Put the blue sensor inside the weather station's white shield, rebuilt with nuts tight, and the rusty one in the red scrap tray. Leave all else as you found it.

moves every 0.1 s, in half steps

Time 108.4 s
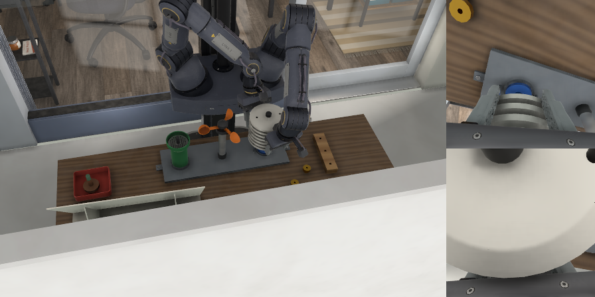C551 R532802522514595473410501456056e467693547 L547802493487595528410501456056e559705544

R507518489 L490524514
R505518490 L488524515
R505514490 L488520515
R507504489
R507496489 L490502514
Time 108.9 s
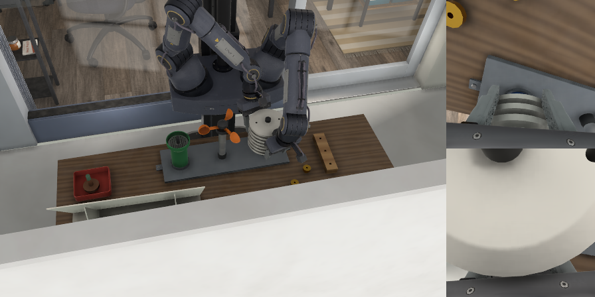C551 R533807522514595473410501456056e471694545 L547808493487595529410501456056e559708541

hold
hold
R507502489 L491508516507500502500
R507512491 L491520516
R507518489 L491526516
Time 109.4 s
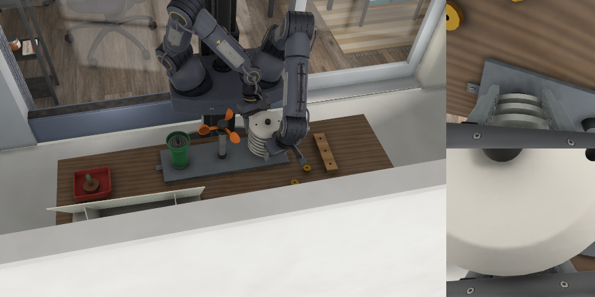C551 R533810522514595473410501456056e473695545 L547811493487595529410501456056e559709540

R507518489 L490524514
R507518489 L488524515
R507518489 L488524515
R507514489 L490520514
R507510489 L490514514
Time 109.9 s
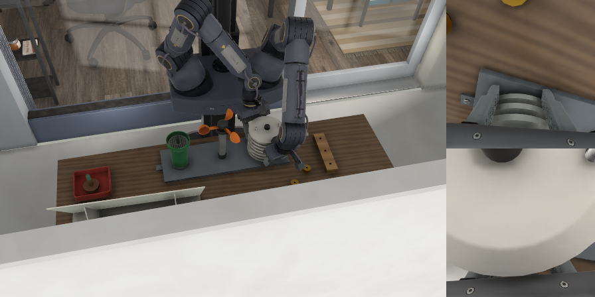C551 R533817522514595473410501456056e478697544 L547817493487595529410501456056e558712537

L490508514
hold
hold
R504494494496500499500 L493496509503500503500
R502496499 L495494504499500503500
R497496510 L501494496
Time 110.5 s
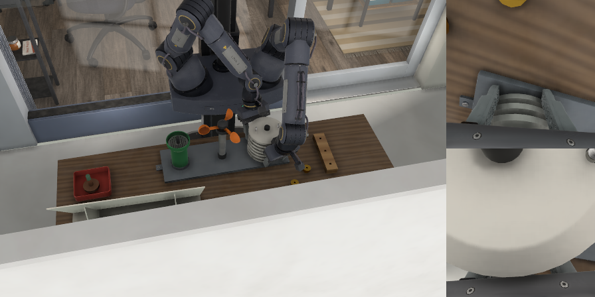C551 R533818522514595472410500456056e480698544 L547818493486595528410500456055e559712537

R490492520498498501500 L505492485500498500500
R479482531 L510486475497488499500
R466472537500500500500 L514482468494474496489
R444464541 L520478459488450491500
R425460539 L527480450485426486500
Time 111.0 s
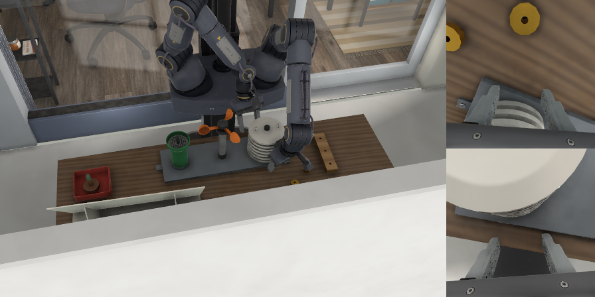C551 R525813529514595472410500456055e472693550 L550815485484596521421501439048e559712537

R413458535 L534480446483412483500
R404456528500504500500 L538484444484410480500e465498504
R392454519505524502500 L537486449491416480500e456506496
R379450511510548505500 L535488456493424481500
R378450503515562505500 L527490469497446484500
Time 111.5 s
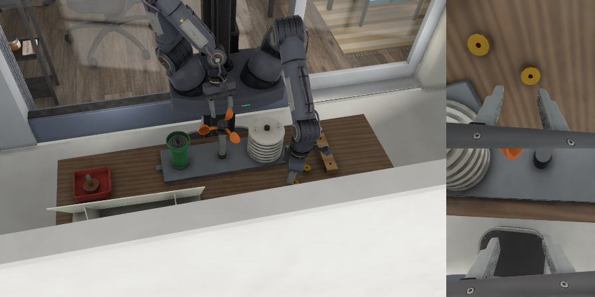C551 R498801535508596473404500472055e442687566 L560811471494600501487500401044e551712537

R377448499518570502500 L521494482498462488500
R378448492519574500500 L510494492498480494500
R381448482519574500500 L504496499499494498500
R384450473518572498500
R388450465517572494500 L501498502
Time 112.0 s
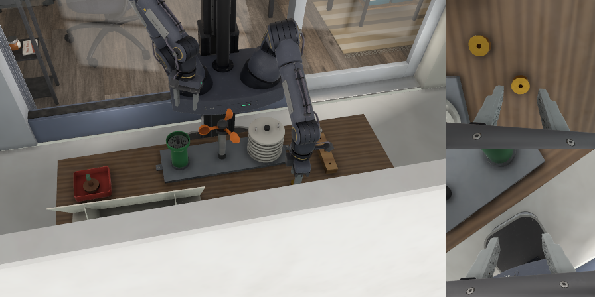C551 R466788531496599489407501537055e423690589 L563811468500600500506500400044e548714536

R397452460514570493500
R409458458511562494500
R435470466507546495500
R457478475505532496500
R478488486504516499500
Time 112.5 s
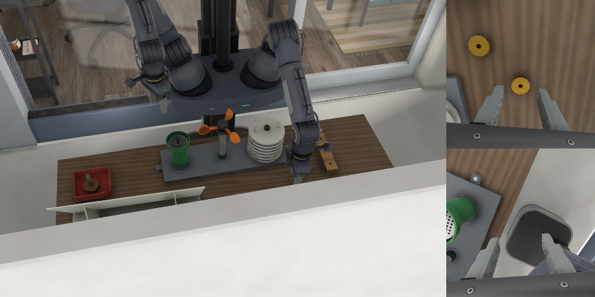C551 R446779522500600499434501576055e424690591 L562811468500600500505500400044e548714536

hold
hold
hold
L503512501
L503528503
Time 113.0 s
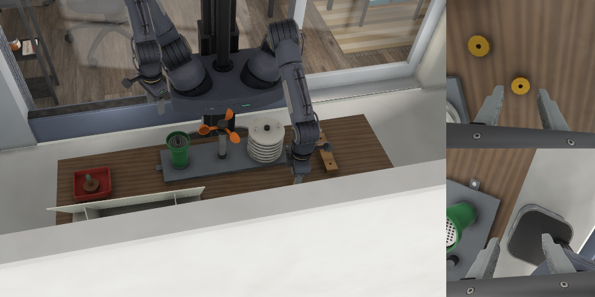C551 R444779521500600500438500578055e424690590 L563812468500600500505500400044e548714535

L503534503
L501530502500500500472
R501496502 L501516502
L501504502
hold
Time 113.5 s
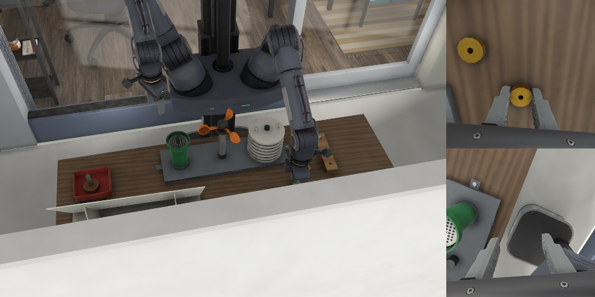C551 R444779521500600500438500578055e424690590 L563819469500600500505500400025e548717533

hold
hold
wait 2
L501476502500496500500
L499450504500490500500
L493424511500474500500
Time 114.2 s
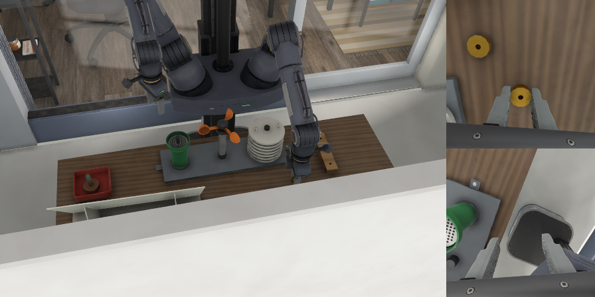C551 R444779520500600500438500578055e424690590 L563812469500600500511500401025e548715535

L485410518500458500500
L473404533501448502500
L462410547501444502500
L451420560500442500500
L443428567500442500500
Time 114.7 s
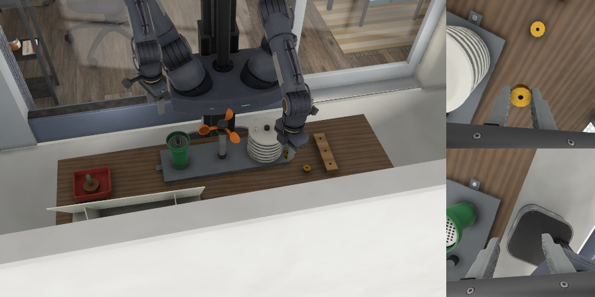C551 R444779521500600500438500578055e424690590 L552789480500600499558499419025e540702550

L439442572503444501500
L437452575503444501500
L434462578500444500500e452476580
L434470578500444500500
L442486569502452499500
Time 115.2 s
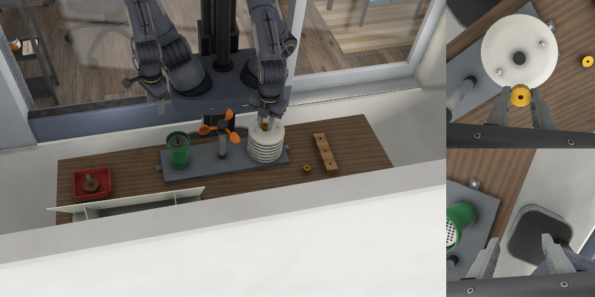C551 R444779521500600500438500578055e424690590 L535779500500600499591500458025e528693572

L457502553503462501500
L478514529501476502500
L493518511500488500500
L501512504
hold
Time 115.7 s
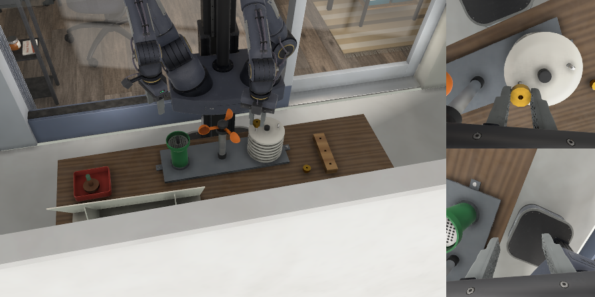C551 R444779520500600500438500578055e424690590 L530782505500600500596500473025e523694578

hold
hold
L501500502
L501504502
L501506502
L501506502
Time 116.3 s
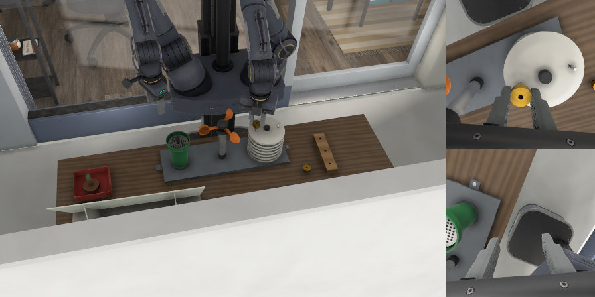C551 R444779521500600500438500578055e424690590 L530784505500600500596500473025e523694577

L501506502
L501506502
L501506502
L501508502
L501508502
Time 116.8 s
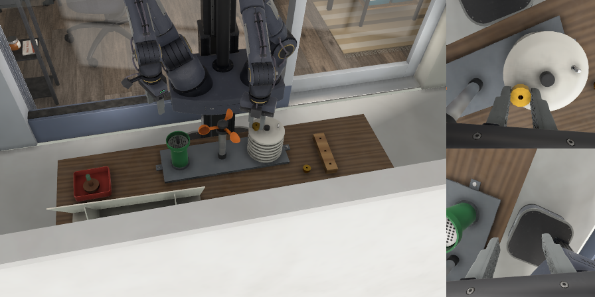C551 R444779521500600500438500578055e424690590 L530787505500600500596500473025e522694576

L501506502
L501506502
L501498502
hold
hold
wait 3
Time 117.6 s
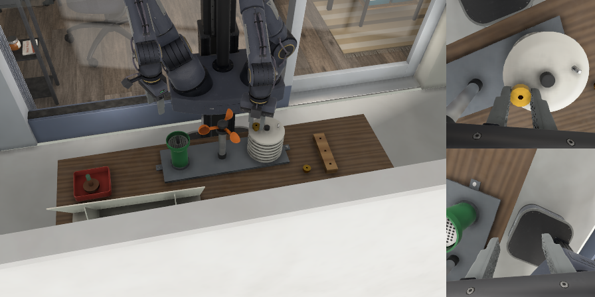C551 R444779521500600500438500578055e424690590 L530787505500600500596500473025e522694576

L501498502500548500500
L503498501498598501500
L503498501498616501500
L503498501500616500500
L503498501500618500500
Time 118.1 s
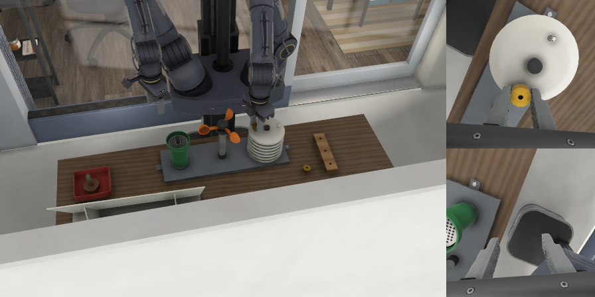C551 R444779521500600500438500578055e424690590 L530787505500600500547500412025e533691574

L503498501498614501500
L503498501498616501500
L503498501498618501500
L503498501498618501500
L503498501498616501500
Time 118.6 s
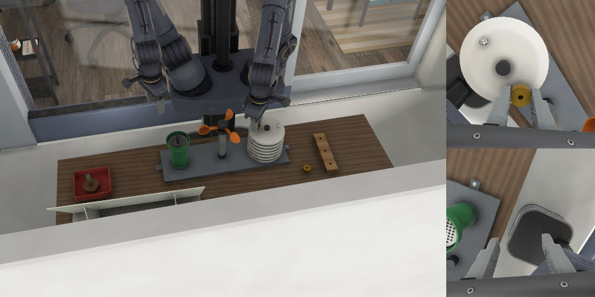C551 R444779521500600500438500578055e424690590 L530787505500600501443500418025e546689571

L503498501498616501500
L503498501498616501500
L501498502496616501500e528500494
L501498502496616501500
L501498502498616501500
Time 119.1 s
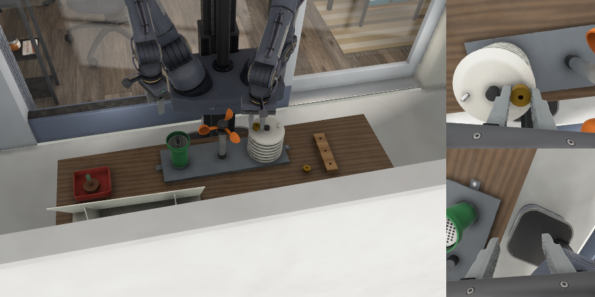C551 R444779521500600500438500578055e424690590 L530787505500600500401500513025e555689569

L501498502498616501500
L501498502498618501500
L501498502498614501500
L501498502498616501500
L501498502498618501500
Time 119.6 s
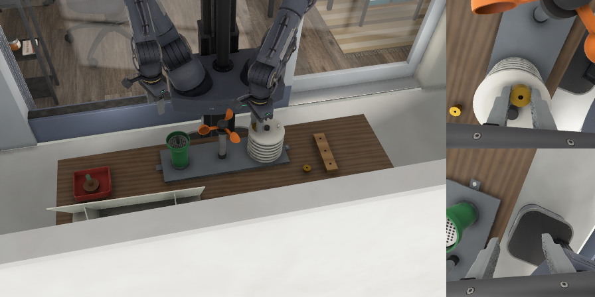C551 R444779521500600500438500578055e424690590 L530787505500600500467500594025e563691566

L501498502498616501500
L501498502498618501500
L501498502498618501500
L501498502498618501500e520506495
L501498504496618501500
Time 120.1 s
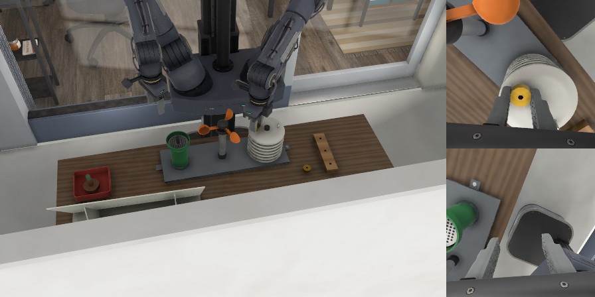C551 R444779521500600500438500578055e424690590 L530787505500600501568499573025e569693563

L501498504496618501500
L501498504498618501500
L501498504500616500500
L501498504500616500500
L501498504500610500511
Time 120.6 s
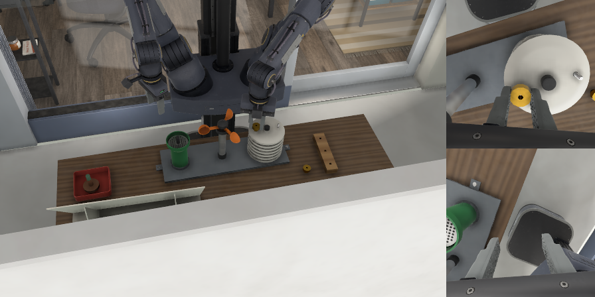C551 R444779521500600500438500578055e424690590 L530787505500600500596500472025e576696561

L501498504500574500500e523514488
L501498504500530500500e521514488
L501498502499508503500
hold
L501498502500500500500
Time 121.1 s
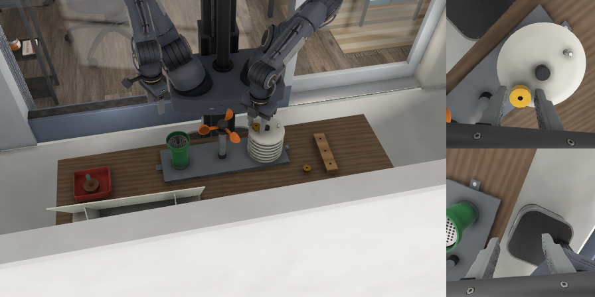C551 R444779521500600500438500578055e424690590 L530787505499600500581501441036e580699559

hold
hold
L501496502
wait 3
L501498502500450500500
L501498502500402500500
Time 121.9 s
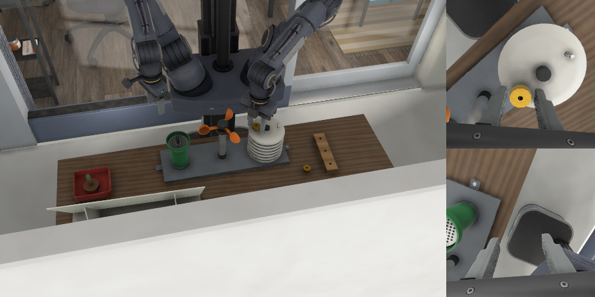C551 R444779521500600500438500578055e424690590 L530787505500600500588500453036e579698559

L501496502500384500500
L501496502502384499500
L501498502501382502500
L501498502500384500500
L501496502500384500500
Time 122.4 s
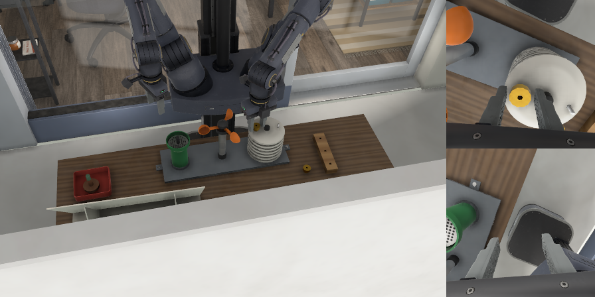C551 R444779521500600500438500578055e424690590 L530787505500600500582500557036e573695562

L501496502500382500500
L501498502503384501500
L501498502503382501500
L501498502500382500500
L501496502500384500500
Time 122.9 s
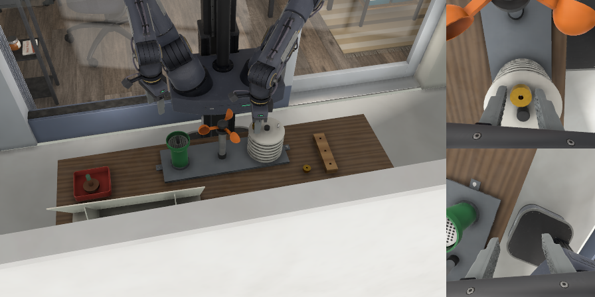C551 R444779521500600500438500578055e424690590 L530787505500600500487500599036e567692565

L501496502502382499500
L501498502502384499500
L501498502500384500500
L501498502501382502500e469492513
L501498504501386502500
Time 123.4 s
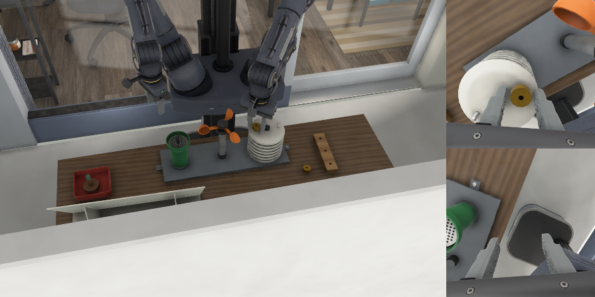C551 R444779521500600500438500578055e424690590 L530787505500600500405500532036e560690567

L501496502500384500500
L501496502500384500500
L501498502501384502500
L501498502503384501500
L501498502502384499500
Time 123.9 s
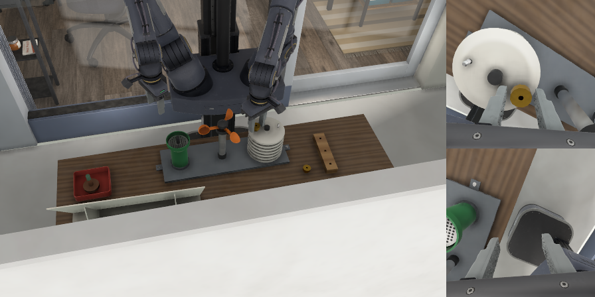C551 R444779521500600500438500578055e424690590 L530787505499600500421499439036e552689570

L501498502500382500500
L501496502500380500500
L503496501501384502500
L501498502501382502500
L501498504500384500500e448504510
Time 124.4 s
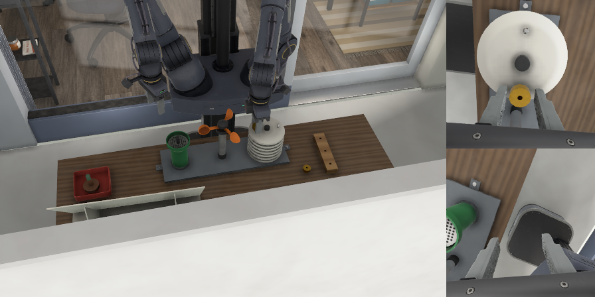C551 R444779521500600500438500578055e424690590 L530787505499600500530500405036e542689573

L501498502502386499500
L501498502500384500500
L503498501500390500480
L501496504500428500500
L501496502500470500500e476510504
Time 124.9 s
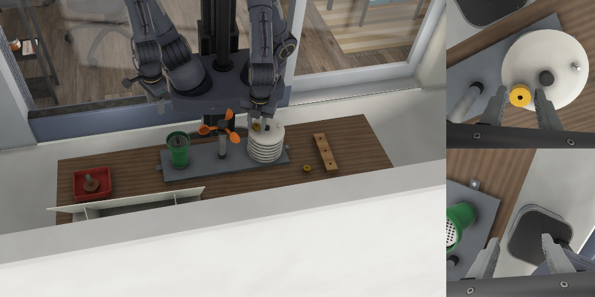C551 R444779521500600500438500578055e424690590 L530787505500600500594500466036e529692575

L503498501500492500500
hold
hold
hold
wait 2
L503498501500548500500
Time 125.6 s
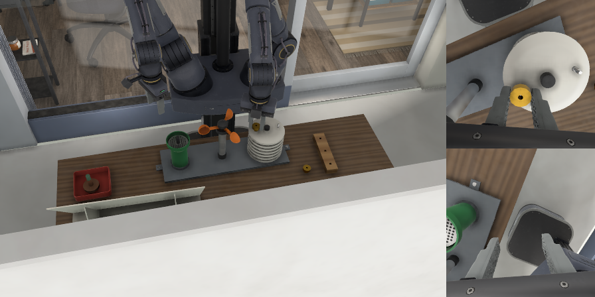C551 R444779521500600500438500578055e424690590 L530787505500600500595500469027e528692575

L503498501500598500500
L503498501498618501500
L503498501498616501500
L503498501498616501500
L503498501498616501500
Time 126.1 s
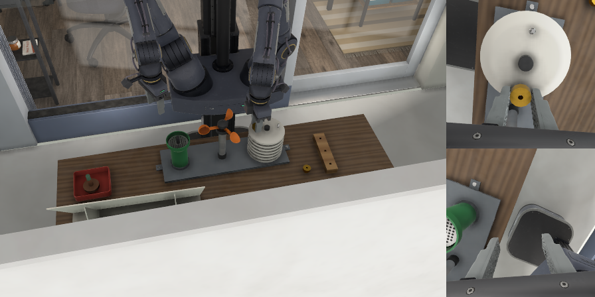C551 R444779521500600500438500578055e424690590 L530787505499600500517500402027e541690573

L503498501497618499500
L503498501497616499500
L501498502497618499500
L501498502498618501500
L501498502498618501500
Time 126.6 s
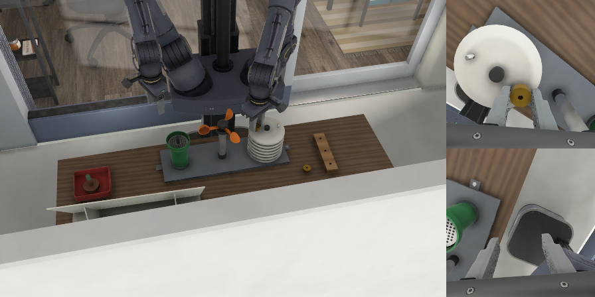C551 R444779521500600500438500578055e424690590 L530787505500600500420500440027e552689570

L501498502498618501500
L501498502498618501500
L501498502498616501500
L501498502498618501500e525502491
L501498502498614501500
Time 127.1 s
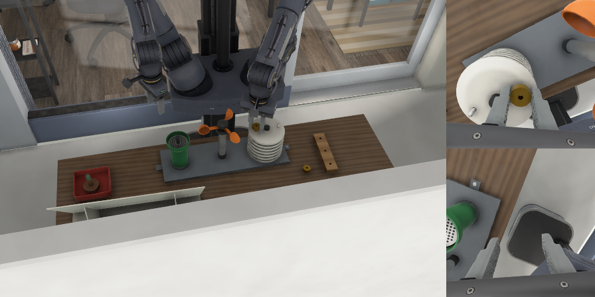C551 R444779521500600500438500578055e424690590 L530787505500600500410500543026e560690567

L501498502498618501500
L501498502500620500500
L501498502500616500500
L501498502498616501500
L501498504498618501500
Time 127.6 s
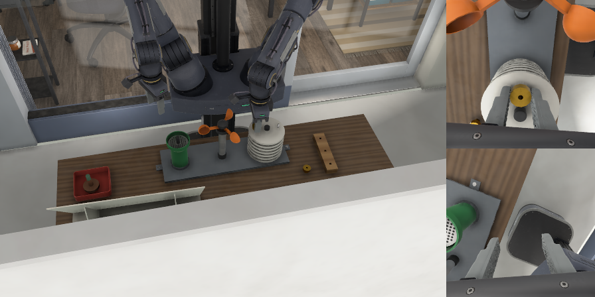C551 R444779521500600500438500578055e424690590 L530787505500600500498500600026e567692565

L501498504498620501500
L501498504497618499500
L501498504497616499500
L501498504498618501500e516508492
L501498504498616501500
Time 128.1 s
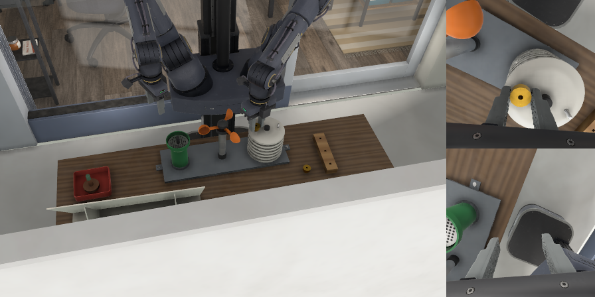C551 R444779521500600500438500578055e424690590 L530787505500600500588500547026e573695562

L501498504498618501500
L501498504498618501500
L501498504500618500500
L501498504500610500510
L501498504500574500500
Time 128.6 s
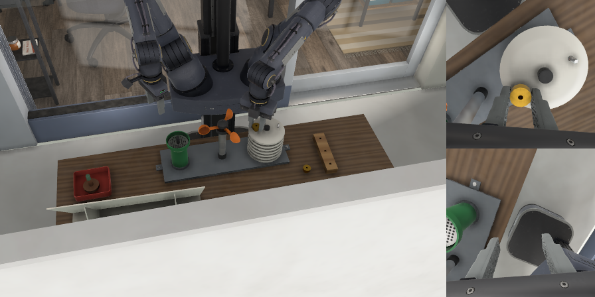C551 R444779521500600500438500578055e424690590 L530787505500600500585500448029e579698559

L501498504500532500500
hold
hold
hold
hold
L501498502500452500500
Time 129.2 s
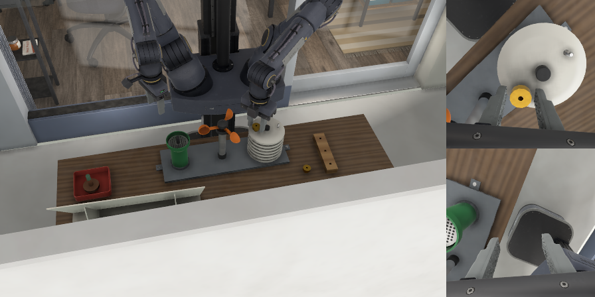C551 R444779521500600500438500578055e424690590 L530787505500600500584500445036e580699558

L501498502500402500500
L501496502500384500500
L501496502501384502500
L501496502501384502500
L501498502502382499500
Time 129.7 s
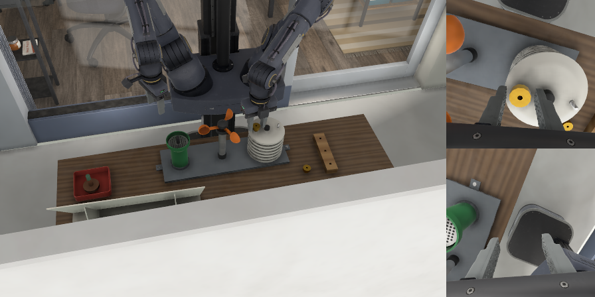C551 R444779521500600500438500578055e424690590 L530787505499600500588501547036e575695561

L501498502502380499500
L501498502500382500500
L501496502500384500500
L501496502500384500500
L501498502500382500500
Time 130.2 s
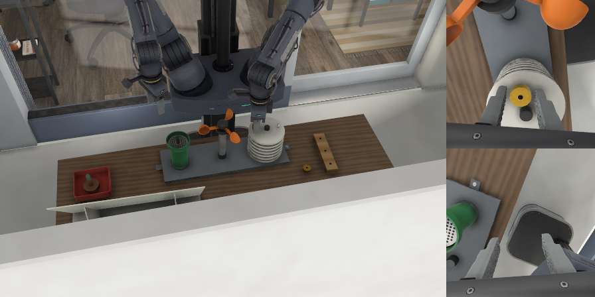C551 R444779521500600500438500578055e424690590 L530787505500600500509500600036e569693564

L501498502501380502500
L501496502503384501500
L501496502502384499500
L501498502500382500500
L501498502500384500500e469494513
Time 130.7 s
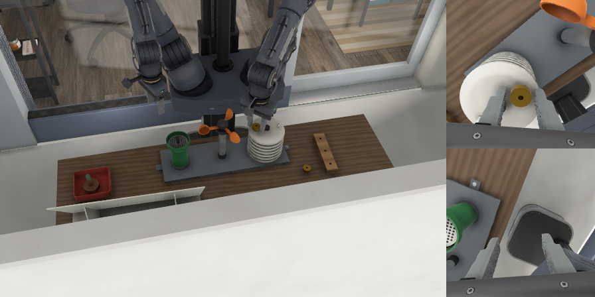C551 R444779521500600500438500578055e424690590 L530787505500600500410500543036e562691567

L501498502501384502500
L501496502501384502500
L501496502501382502500
L501498502502384499500
L501498502502382499500
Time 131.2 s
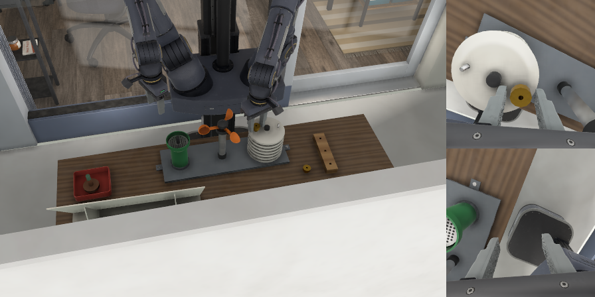C551 R444779521500600500438500578055e424690590 L530787505500600500421500438036e554690569

L501498502500384500500
L501496502500384500500
L503498501501384502500e457500511
L503498501501386502500
L501496502500384500500
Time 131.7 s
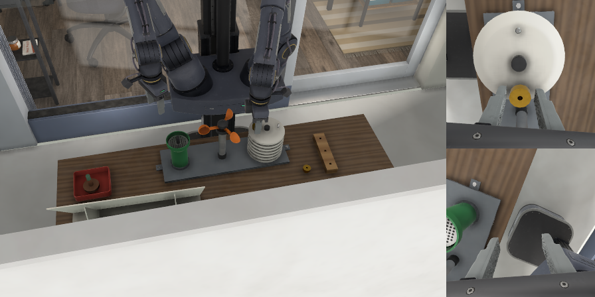C551 R444779521500600500438500578055e424690590 L530787505499600500508500400036e543689572

L501496502500384500500
L501498502500384500500
L501498504501384502500
L501498504501390502479
L501498502502428499500
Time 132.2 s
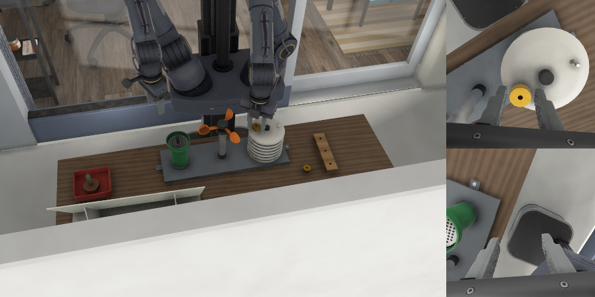C551 R444779521500600500438500578055e424690590 L530787505499600500594501466036e531691575

L501498502502470499500e471510502
L503498501500492500500
hold
hold
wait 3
L503498503498550501500
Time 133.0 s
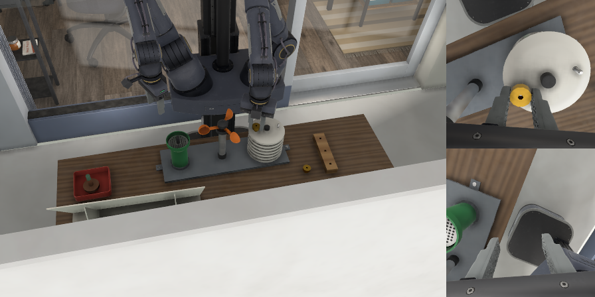C551 R444779521500600500438500578055e424690590 L530787505500600500596500473027e527693575

L503498503498598501500
L503498503499616498500
L503498503499616498500
L503498503498618501500
L503498501498618501500
